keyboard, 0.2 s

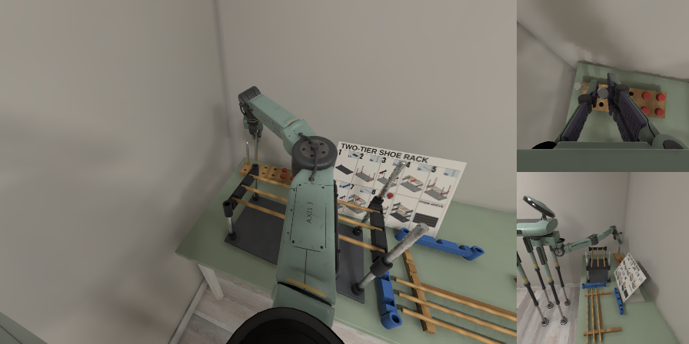R -9 407 764, 8 87 49, 99 0 -16, 14. Base. Camera 624, 0 64 77, 100 0 0

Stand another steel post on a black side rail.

> a14 r37 s21 e2 x14
